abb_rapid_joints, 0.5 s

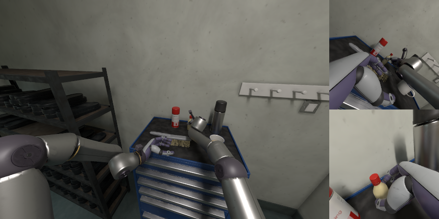R joints -18 65 47 -75 29 130, 859 -45 1027, 60 51 -62, 66 -75 1, 14, tips 17 22 137, 24 73 138, 6 32 78, -11 28 70. L joints 5 17 123 123 41 -80, 509 75 1069, 29 -94 -21, -96 -29 -1, 65, tips 16 -11 137, 26 -92 138, 6 -92 138, -15 -92 134. Camera 61 18 1480, 90 17 -40, 19 -98 0
T_ROB_R: MoveAbsJ [-18.0,65.1,46.6,-74.9,29.0,129.9], vmax, fine, tool0;
T_ROB_R: g_MoveTo 14.2;
T_ROB_R: Set_thumb [16.8,22.0,136.6];
T_ROB_R: Set_index [24.4,73.4,138.3];
T_ROB_R: Set_middle [5.5,32.1,78.5];
T_ROB_R: Set_ring [-11.0,27.9,70.4];
T_ROB_L: MoveAbsJ [5.2,16.6,123.2,122.8,41.1,-79.6], vmax, fine, tool0;
T_ROB_L: g_MoveTo 64.8;
T_ROB_L: Set_thumb [16.4,-10.6,136.9];
T_ROB_L: Set_index [26.2,-91.6,138.1];
T_ROB_L: Set_middle [5.5,-92.0,137.8];
T_ROB_L: Set_ring [-15.5,-92.4,134.0];

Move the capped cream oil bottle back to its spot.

T_ROB_R: g_MoveTo 20.5;
T_ROB_R: Set_thumb [16.8,17.2,136.7];
T_ROB_R: Set_index [24.6,77.4,138.5];
T_ROB_R: Set_middle [5.5,32.2,78.4];
T_ROB_R: Set_ring [-10.9,28.1,70.0];
T_ROB_L: g_MoveTo 64.6;
T_ROB_L: Set_thumb [16.2,-10.3,136.8];
T_ROB_L: Set_index [26.1,-92.1,138.1];
T_ROB_L: Set_middle [5.5,-92.1,137.9];
T_ROB_L: Set_ring [-15.8,-92.5,134.0];
